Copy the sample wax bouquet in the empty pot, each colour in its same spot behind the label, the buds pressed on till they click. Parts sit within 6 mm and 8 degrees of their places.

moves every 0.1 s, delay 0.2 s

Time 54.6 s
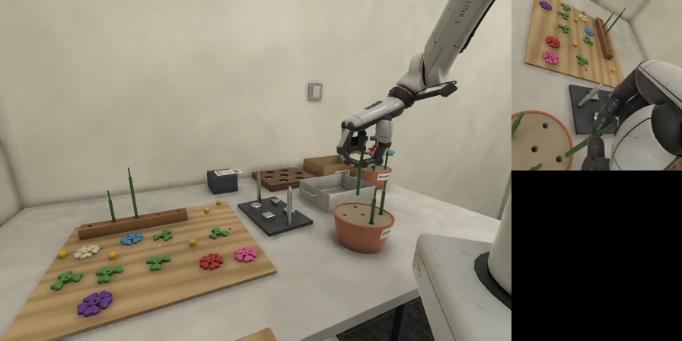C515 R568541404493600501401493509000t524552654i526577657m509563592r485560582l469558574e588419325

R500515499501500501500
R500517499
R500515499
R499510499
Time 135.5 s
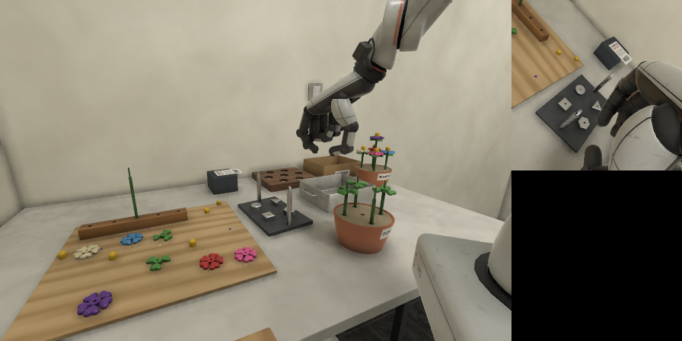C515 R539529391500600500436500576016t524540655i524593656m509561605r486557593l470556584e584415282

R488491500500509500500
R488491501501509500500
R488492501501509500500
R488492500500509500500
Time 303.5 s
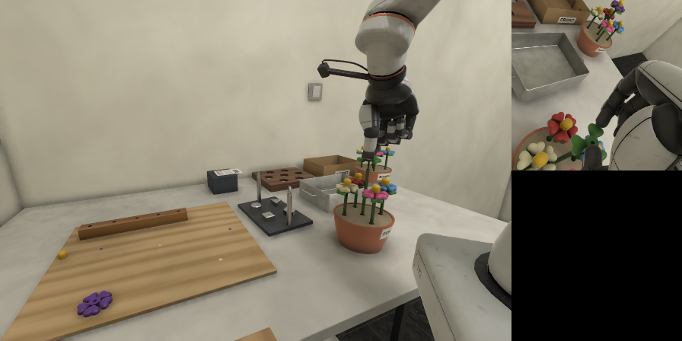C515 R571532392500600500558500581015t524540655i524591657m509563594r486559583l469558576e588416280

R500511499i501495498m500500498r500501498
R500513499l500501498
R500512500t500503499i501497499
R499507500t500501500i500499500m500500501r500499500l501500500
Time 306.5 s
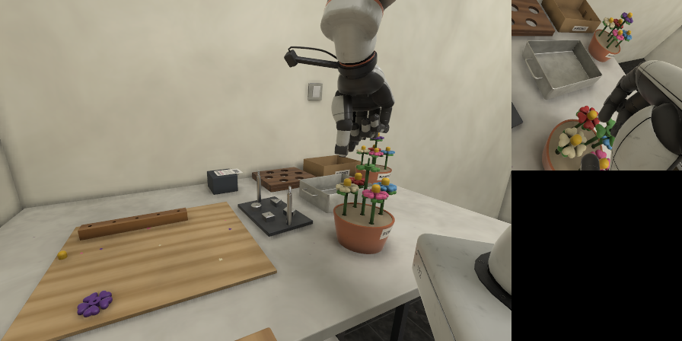C515 R550528384501600501555498583030t523530657i523603659m509562605r486557594l469555585e593416282

R448501482499497502500
R448501482498497502500
R449501483498496502500
R449501483498496501500
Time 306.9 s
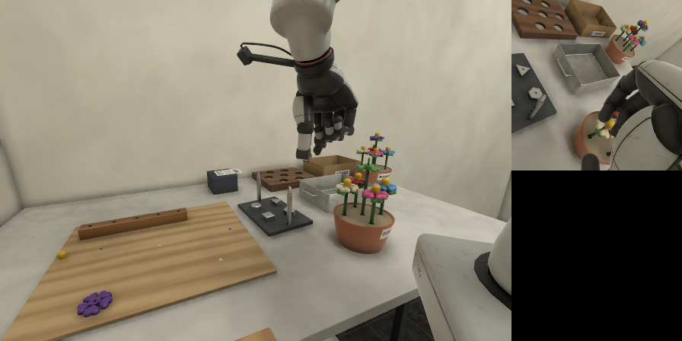C515 R528528376501600502552498586030t523530657i523603659m509562605r486557594l469555585e589414291

R449501482498497501500
R449502482498497502500
R449505482499497502500
R451507483499496501500
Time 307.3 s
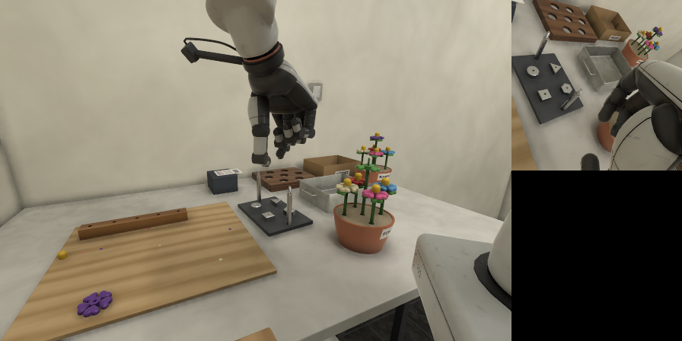C515 R505528368501600501548498588030t523530657i523603659m509562605r486557594l469555585e577414299

R450511483499496501500
R451515483499497502500
R452519483499497502500
R454521484499496501500
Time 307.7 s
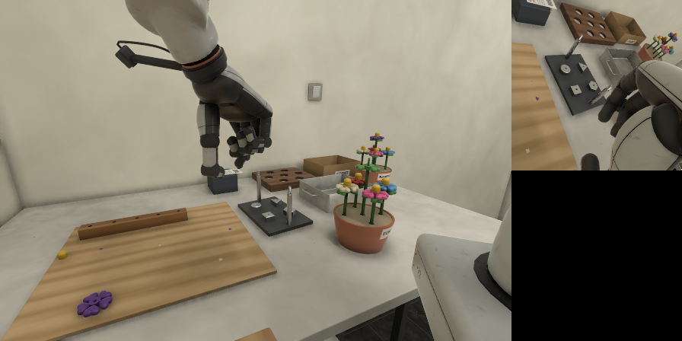C515 R484532360502600501544499590030t523530657i523603659m509562605r486557594l469555585e561416303

R456525484499496501500
R457528485499497502500
R459530485500497502500
R460531486500496502500
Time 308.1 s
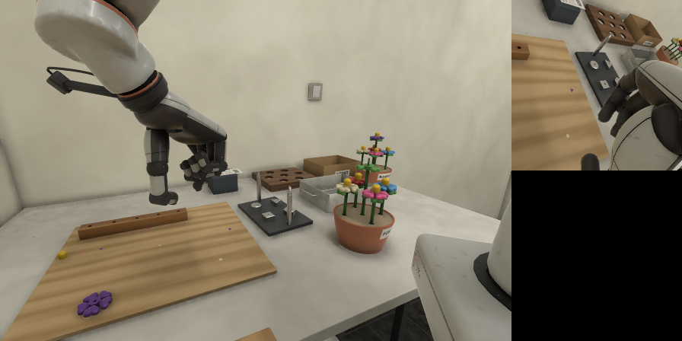C515 R464542352502600500540499592030t523530657i523603659m509562605r486557594l469555585e543423304

R460533486500496502500
R461533486499497502500
R461533486499497502500
R462532486500497502500
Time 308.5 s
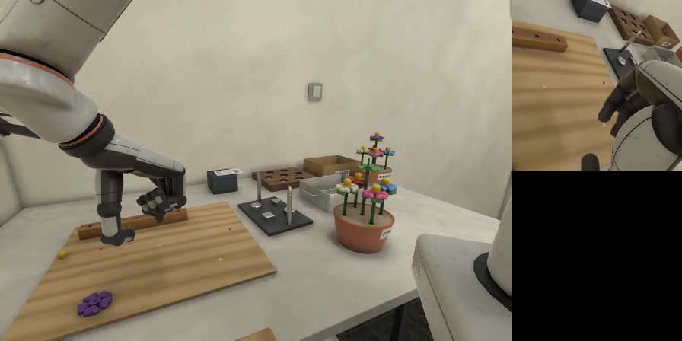C515 R446556345502600500535499594030t523530657i523603659m509562605r486557594l469555585e526434303

R464530487500497501500
R468526489500497501500
R477519492500497502500
R487512495
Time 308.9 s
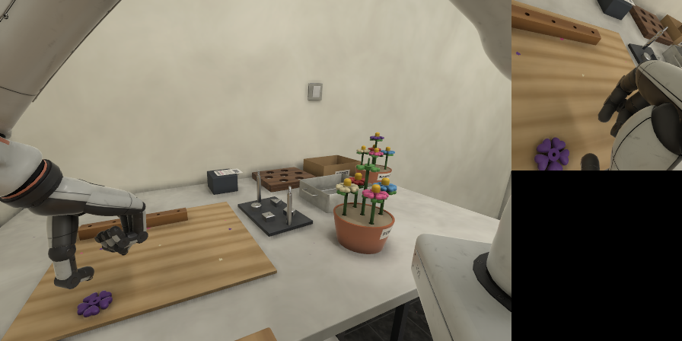C515 R428570338502600500532499595030t523530657i523603659m509562605r486557594l469555585e509452301

R494505498
hold
hold
hold
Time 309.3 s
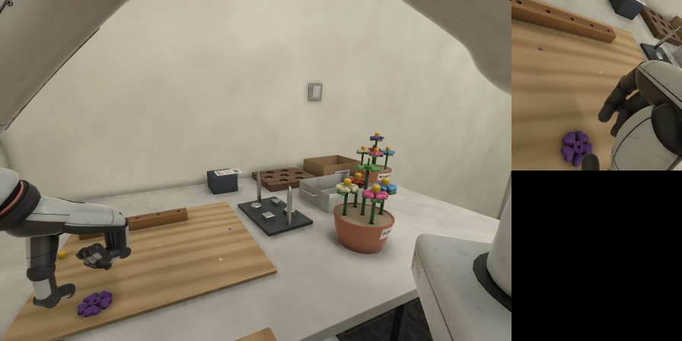C515 R424574337501600501530499595030t523530657i523603659m509562605r486557594l469555585e506456300

hold
hold
R502499501
hold
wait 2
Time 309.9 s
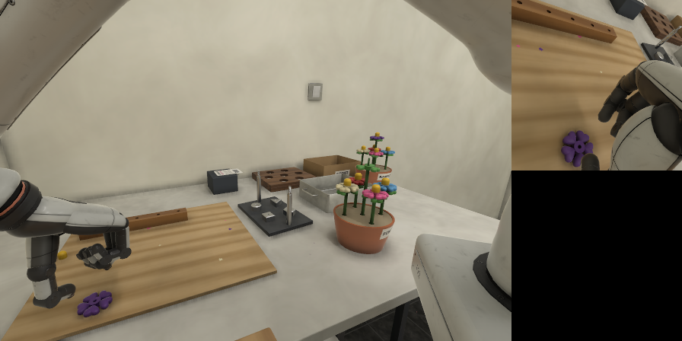C515 R424574337500600500530500595030t523530657i523603659m509562605r486557594l469555585e506455300

R501503500
R501508500
R502515500
R502519500
R502521500
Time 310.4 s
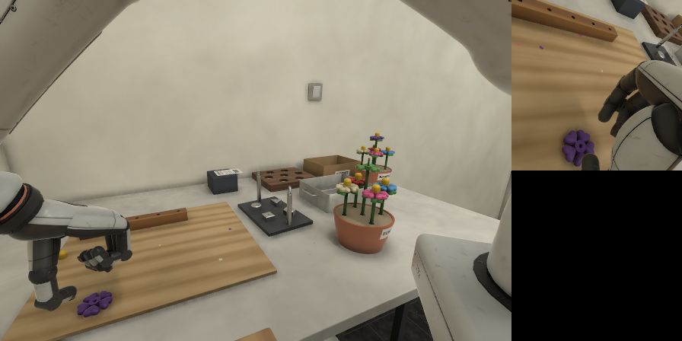C515 R424576337500600500530500595030t523530657i523603659m509562605r486557594l469555585e506456300

R501519501
R501513501
R501508501
hold
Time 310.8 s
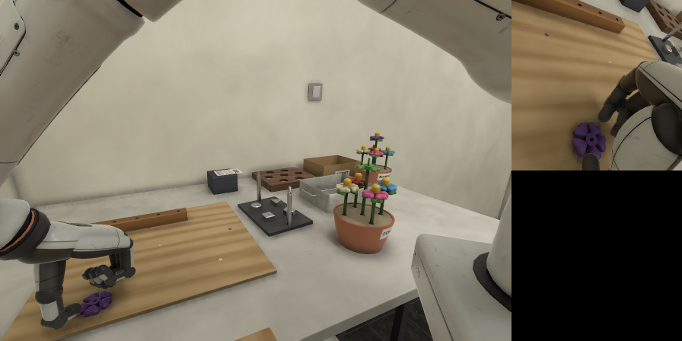C515 R424585337500600500530499595030t523530657i523603659m509562605r486557594l469555585e503461300

hold
hold
Rt501506497i501495498
hold
hold
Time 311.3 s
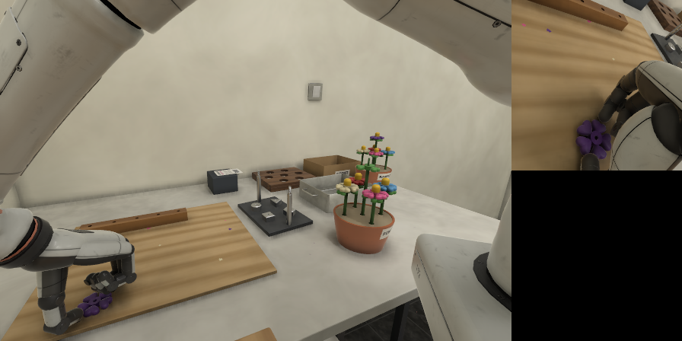C515 R424587337500600501530499595030t523530657i523602658m509562605r486557594l469555585e502462300

Rt500499501i500501500
Rt499501501i500499500m500500498r500500498l501500498
Rt500502500i500498499m500499495r500500496l501501496
Ri500498500r500500496
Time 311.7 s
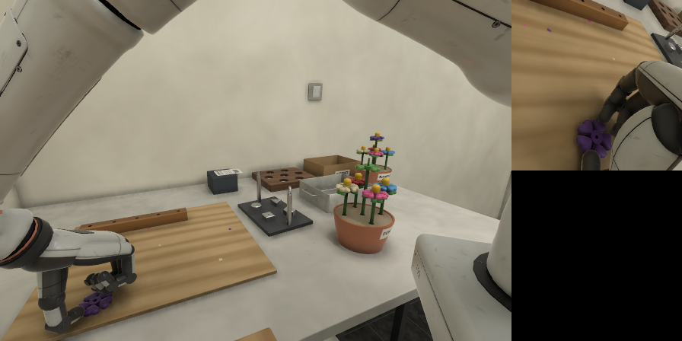C515 R424587337500600500530500595026t523533656i523600657m509562605r486557594l469555585e502462300

Rt501503497i501497498m500500495r500500496l501501496
Rt501504497m500500496r500500496l500501497
Rt501507498i501494498m500500496r500501496l500501497
Rm500500496r500501496l500501497
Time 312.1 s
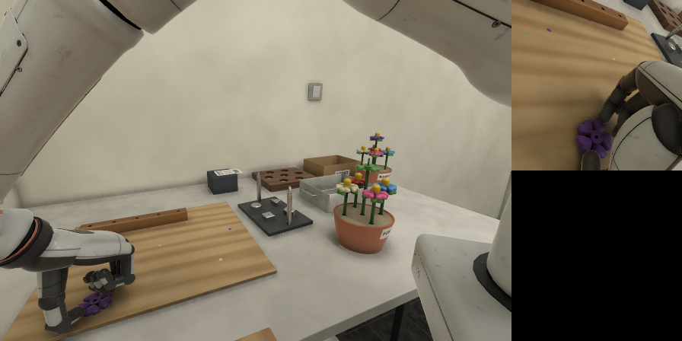C515 R424587337500600500530500595025t523533655i524599657m509561599r486557589l470557580e502462300

R501496500i501492498m500500496r500501496l500501497
R501489500t500507498m500500496r500501496l500501497
R505480501m500501496r500501496l500501497
R512471504500501500500
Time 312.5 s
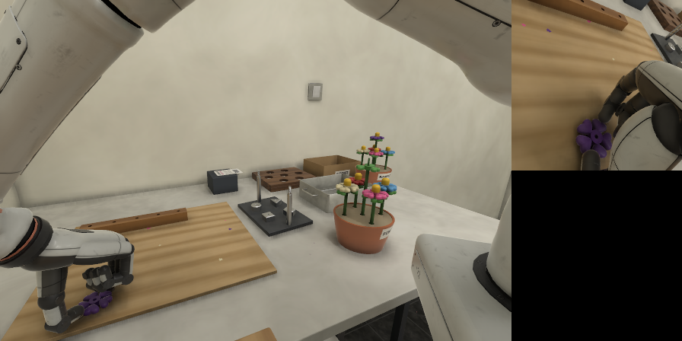C515 R424586337500600500530500595025t524533655i524599657m509561594r486558584l469558576e502462300

R523466508500503500500m500502498r499502498l500501498
R533465511499504500500
R539464513499505500500
R540464513500505499500m500501499r500501499
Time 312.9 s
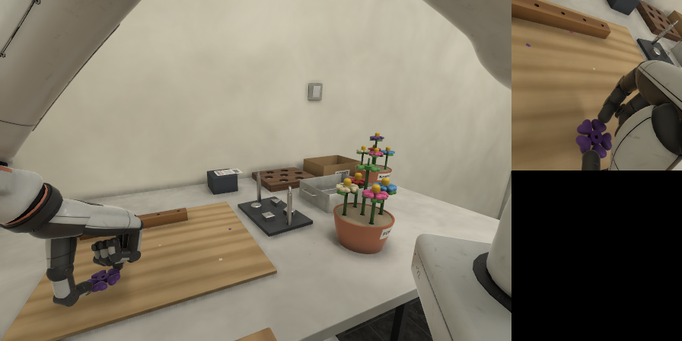C515 R431574339499600500533500595026t524533655i524599657m509563590r486560580l469559573e508452301

R541464513500505499500
R541464514500506499500
R541464514500506498500
R541465513500505498500
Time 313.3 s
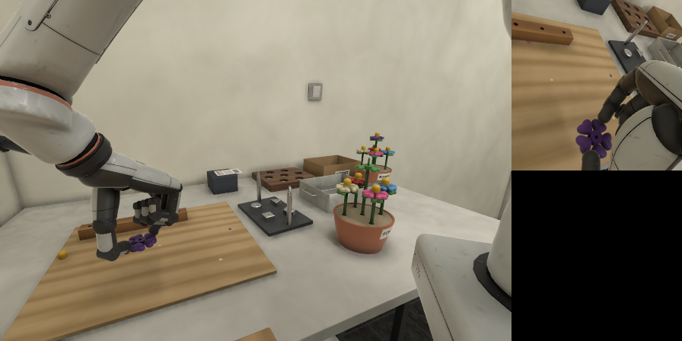C515 R448558345498600500539501592027t524533655i524599657m509564589r486561580l469560572e523436303

R541465513500505498500
R542464514500505498500
R542466513500505499500
R543468514501506499500
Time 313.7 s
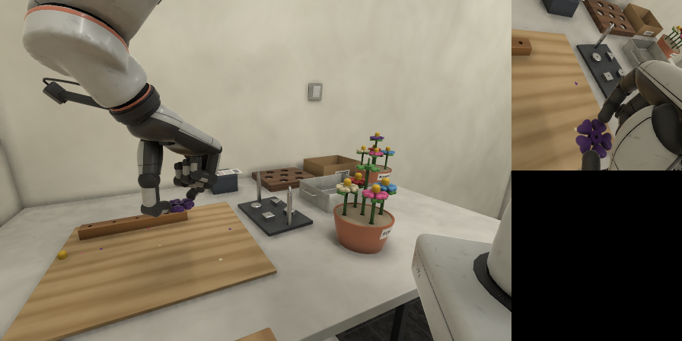C515 R465543352499600500546501589027t524533655i524599657m509564589r486561580l469560572e539425304

R545470514501506498500
R546473515500506498500
R548478516500505499500
R550482516
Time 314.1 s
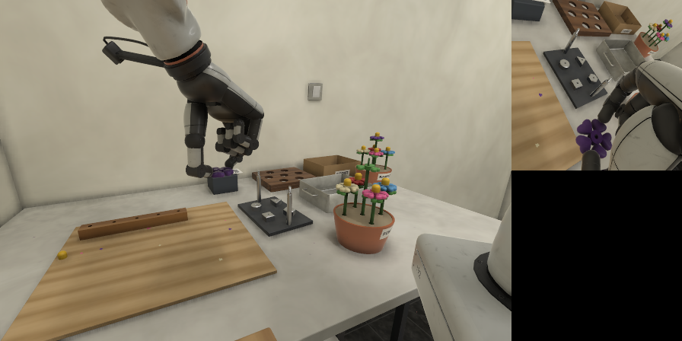C515 R484529358499600500553501585027t524533655i524599657m509564589r486561580l469560572e558417303

R551485516500502498500
R551489517501502498500
R553493518501502498500
R553496517
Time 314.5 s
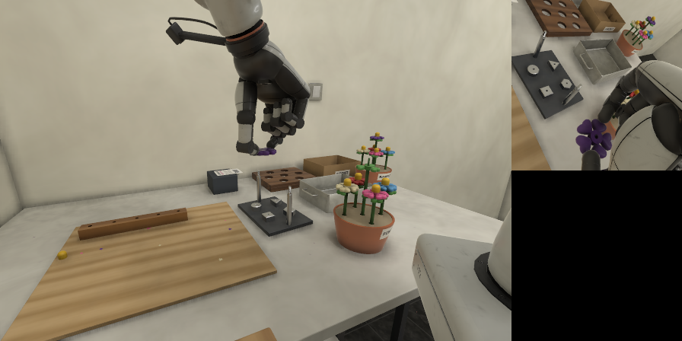C515 R506522366499600499556501583027t524533655i524599657m509564589r486561580l469560572e576414299

R552498517501502499500
R552499516501502499500
R552500516501502498500
R553500517501502498500
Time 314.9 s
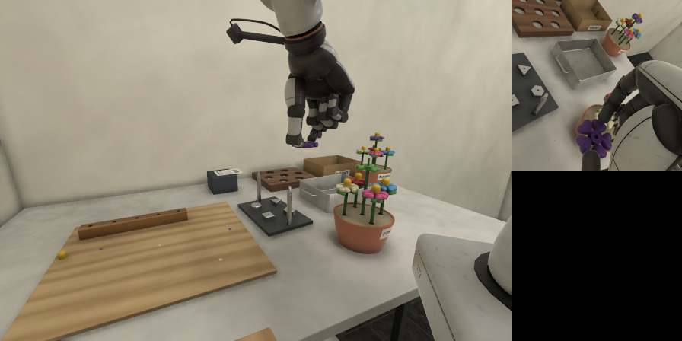C515 R528520374498600499558502582027t524533655i524599657m509564589r486561580l469560572e590414291

R553499518501502498500
R553499517501502498500
R550500516501502498500
R547499515
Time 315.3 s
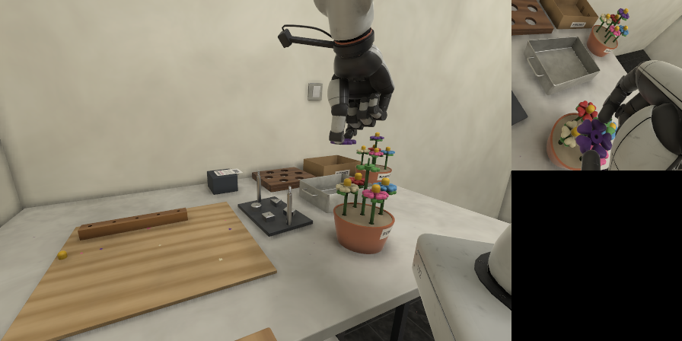C515 R551520382498600499559502581027t524533655i524599657m509564589r486561580l469560572e596417279

R538499512502502498500
R526499508
R514500505
hold
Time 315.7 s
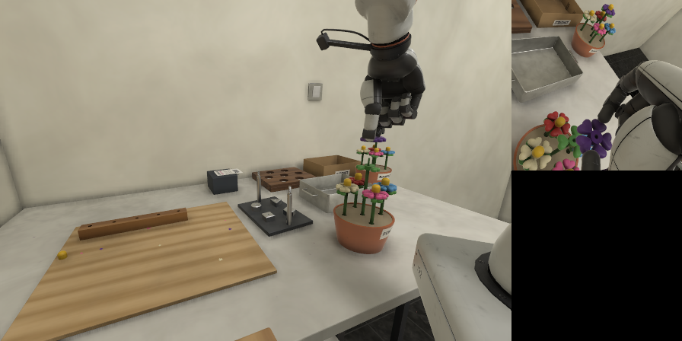C515 R569520388499600499561502579027t524533655i524599657m509564589r486561580l469560572e593418271

hold
hold
hold
hold
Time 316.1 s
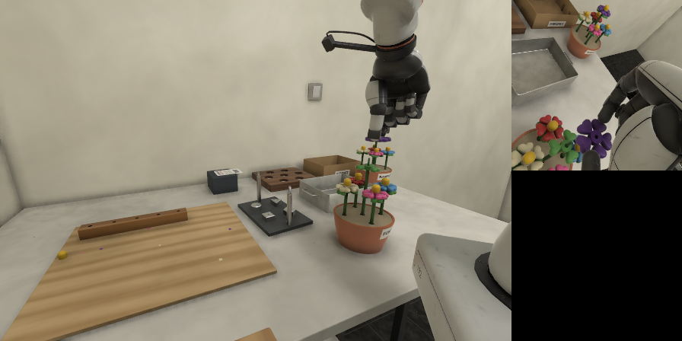C515 R572521389500600500561500579027t524533655i524599657m509564589r486561580l469560572e592418271

hold
R499500500
hold
hold
hold
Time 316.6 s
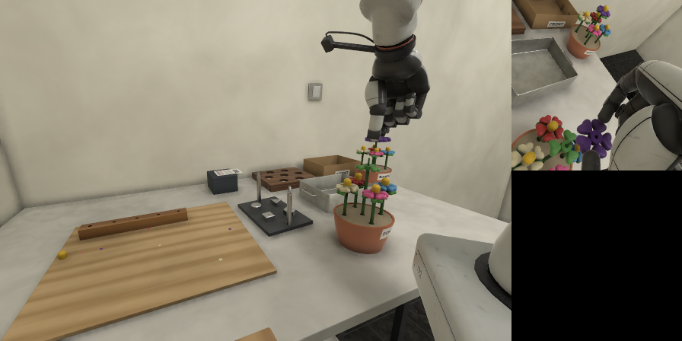C515 R571521389500600500561500579027t524533655i524599657m509564589r486561580l469560572e592418271

R498504502
R495510503
R493516504
R493518505
R496517504
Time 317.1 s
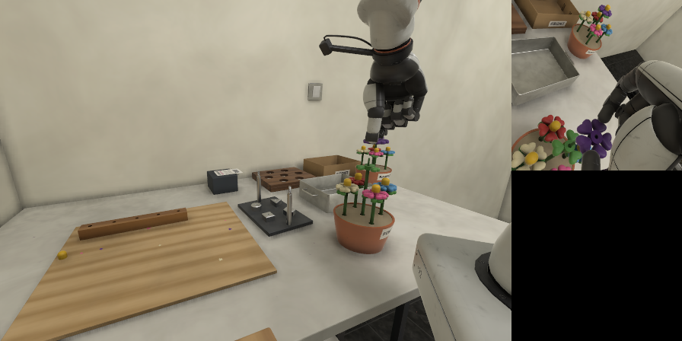C515 R570524390500600500561500579027t524533655i524599657m509564589r486561580l469560572e591417275

R499515501
R500511499
R500507499
R500503500
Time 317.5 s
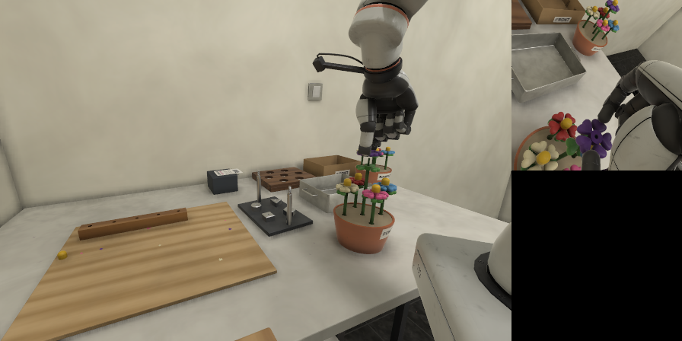C515 R569530391500600500561500579027t524533655i524599657m509564589r486561580l469560572e589416280

hold
hold
hold
R500503500t500509497i501491497
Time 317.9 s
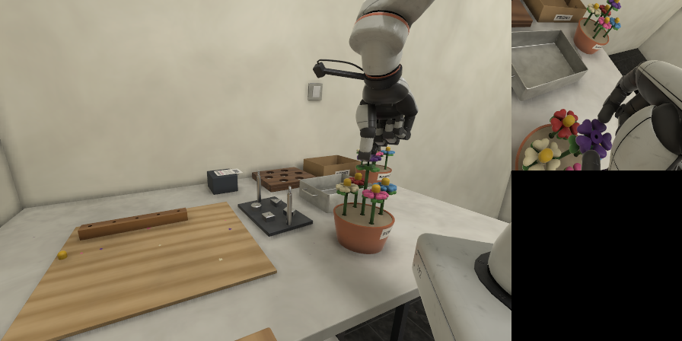C515 R569532391500600500561500579027t524533655i524599657m509564589r486561580l469560572e589416281

R500507500t500510497i502490497
R499509500t500511497
R499508500t500508497i501492497
R500504500t500503499i500497499
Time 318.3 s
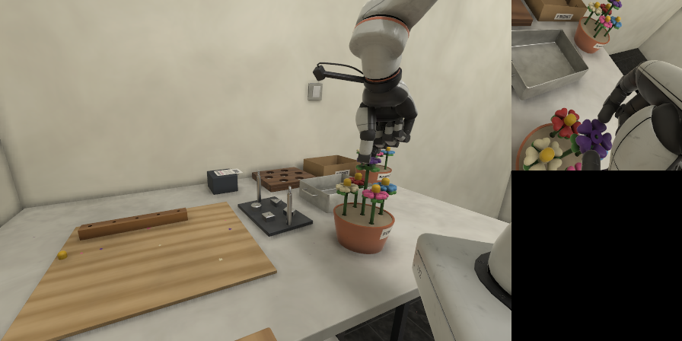C515 R569534391500600500561500579027t524534655i524599657m509564589r486561580l469560572e588415281

Rt500499500i499500500
Rt500498500i500502500
Rt500497500i500503500
Rt499496503i499504503m500499502r500499501l500499501
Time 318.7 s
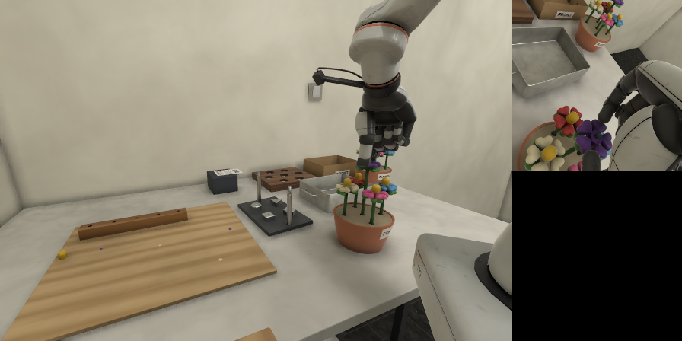C515 R569536391500600500561500579027t524533655i523599657m509564589r486561580l469560572e587415283

Rm500499507r500500505l501497504
Rt499499502m500497511r500498505l502496506
Rm500498511r500496506l501499506
Rt500501500m500500508r500498508l501499504
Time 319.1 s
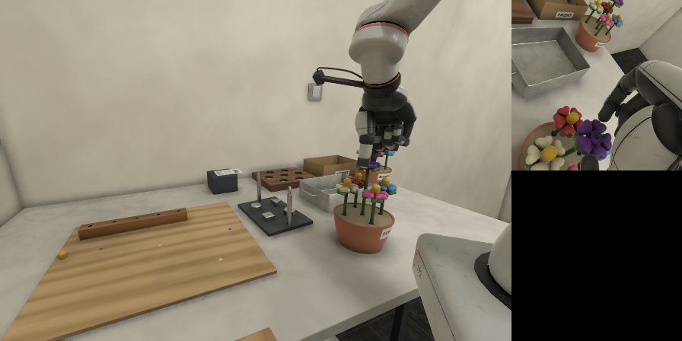C515 R569536391500600500561500579033t523529658i522604660m509563594r486560583l469557575e588415283

Rm500501505
Rr500501505l500500502
Rr500500503l500500502
R500499500l500500502
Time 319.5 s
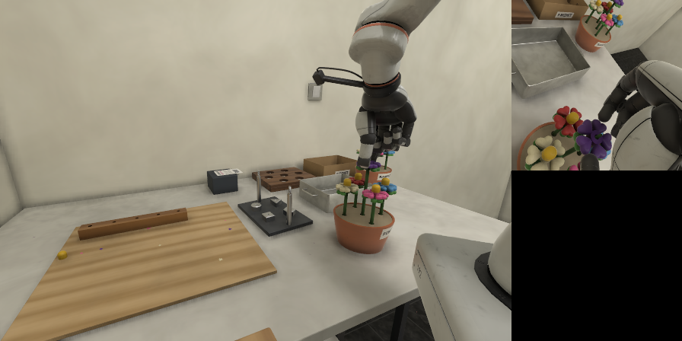C515 R569536391500600500561500579031t523530658i522604660m509562604r486557591l470556580e588415283

R500493500l501500502
R498486500t501503497i501497497m500500501l501500503
R486481499500497500500t501508497i501491497
R472480498499494500500t500503499i500498499
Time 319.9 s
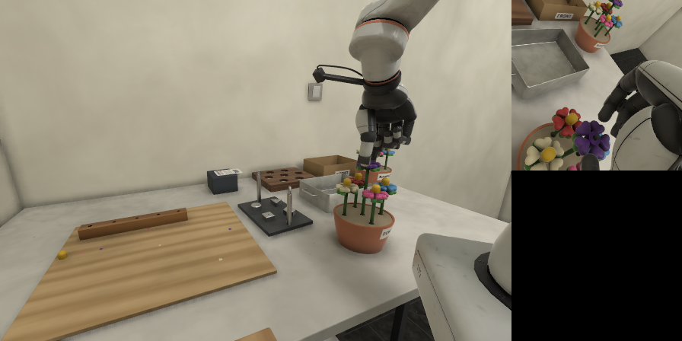C515 R569534391500600500561500579031t523530658i522603660m509562605r486557594l470556583e588415282

R459487497499492500500i500499500m500500499r500500499l500500499
R449496497499490500500t500497499i501497499m500499500r500500501l500499500
R444501497499490500500t501504499i501492499r500500501
R443501496499489501500t502508498i501494499r500500501l501500501
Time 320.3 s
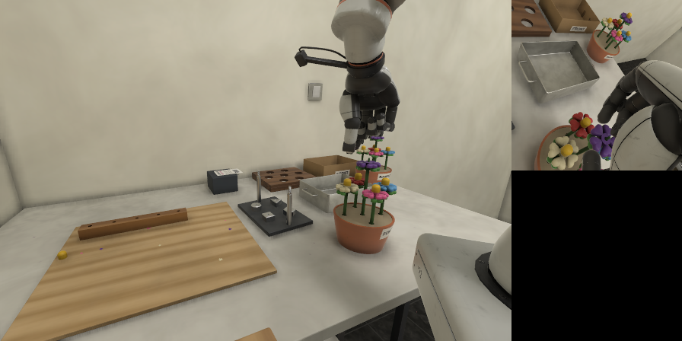C515 R555527389501600501554499584025t523534656i523599658m509562605r486557593l470556584e591416281

R444501496499489502500t501506500i500496500
R445501496499489502500t500503500m500501500
R445501496499489502500t500501500i500499500
R444500496499489502500t500497499i500499499
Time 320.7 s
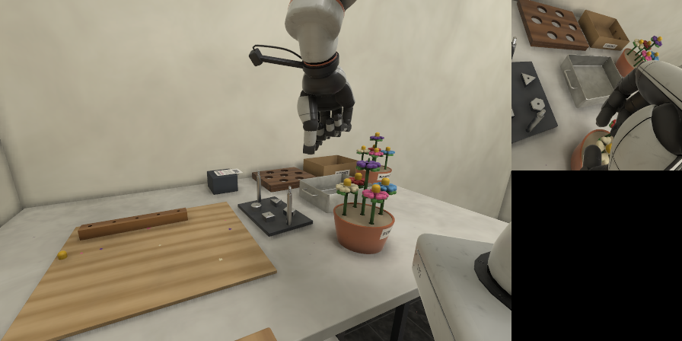C515 R530527387501600501540499592015t524540655i524592657m509561605r486557594l470555585e587414291

R445500496499489501500t500501498i501496498m500500498r500500498l500500498
R444500496500489501500t500502500i500499500m500500501r500500499l500500499
R445501496500489502500t500504500i500498500m499500500
R445501496499489502500t500501501i499502501m500500501r500500501l500500501
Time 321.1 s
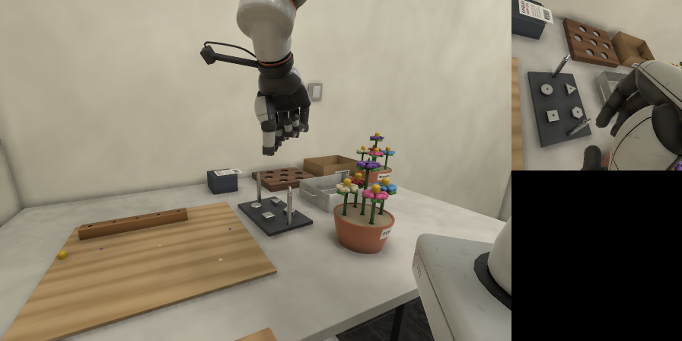C515 R506527385502600500524499597014t524540654i525590656m509562604r486557593l470556584e578414299

R445500496499489502500i500501500
R445500496500489502500
R444500496500489502500
R445501496500489501500
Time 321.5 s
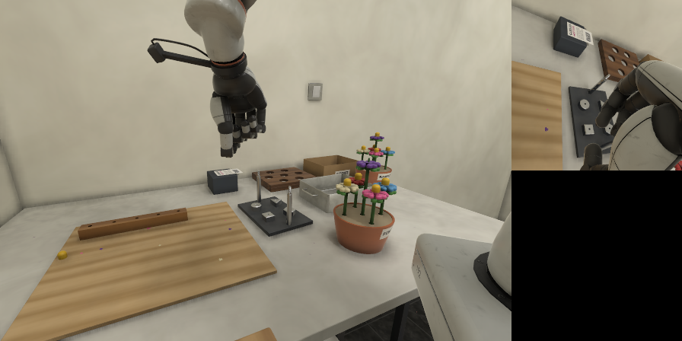C515 R482527383501600500508500600013t524542655i525591656m509562605r486557594l470556585e566416305

R445503497500489501500
R446506497500489502500
R446510496500488502500
R448513496500488502500
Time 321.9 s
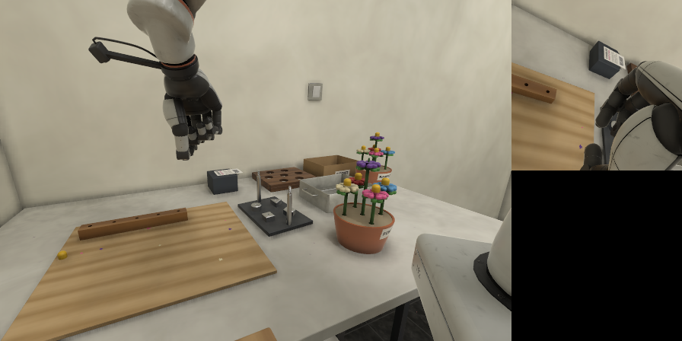C515 R457528380502600500492500600013t524542655i525591656m509562605r486557594l470556585e552420310

R449517496500489502500
R449520497500489502500
R451525497500488502500
R454527497500488502500
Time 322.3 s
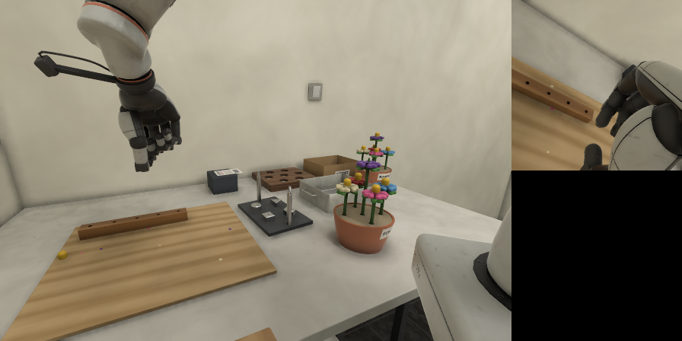C515 R434535378502600500475500597013t524542655i525591656m509562605r486557594l470556585e537428314

R456530497500489502500
R456533497500490502500
R457534497500490502500
R457534497501489502500
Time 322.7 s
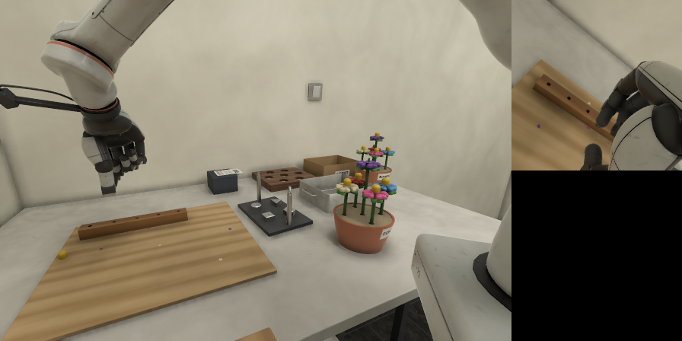C515 R414547376502600500459501591013t524542655i525591656m509562605r486557594l470556585e522440317

R457534497501489503500
R457534497500489503500
R461531498500490502500
R465528499501491502500
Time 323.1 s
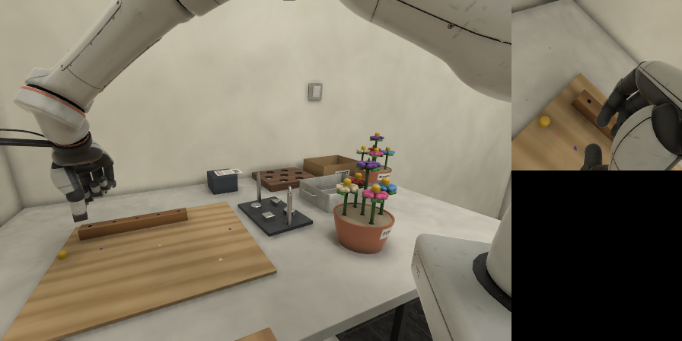C515 R394562374502600500445501584013t524542655i525591656m509562605r486557594l470556585e509457320

R474521499501494502500
R485513500500497503500
R493505500500498503500
hold
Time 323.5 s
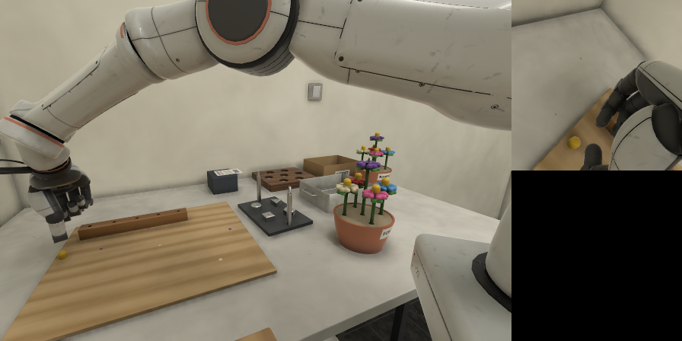C515 R381573373502600500436501577013t524542655i525591656m509562605r486557594l470556585e500477322

hold
hold
hold
hold
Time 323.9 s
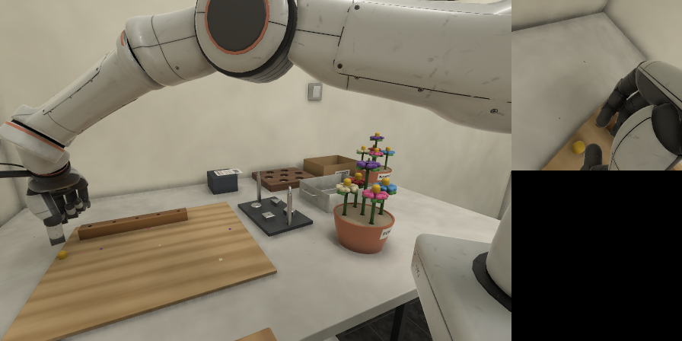C515 R379574373500600500435500576013t524542655i525591656m509562605r486557594l470556585e500479322

R503498500
hold
hold
hold
R501504500
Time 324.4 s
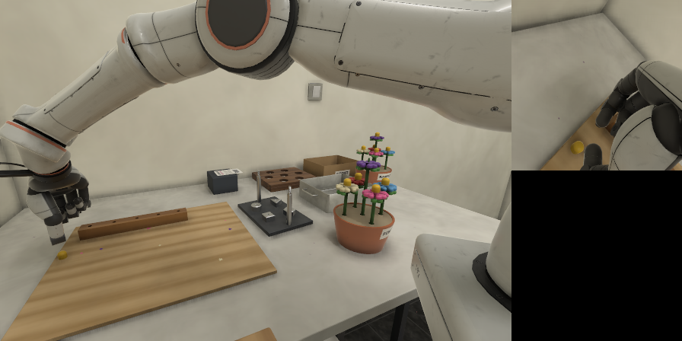C515 R380573373500600500435500576013t524542655i525591656m509562605r486557594l470556585e500478322

R501508500
R501515500
R501520501
R501522500
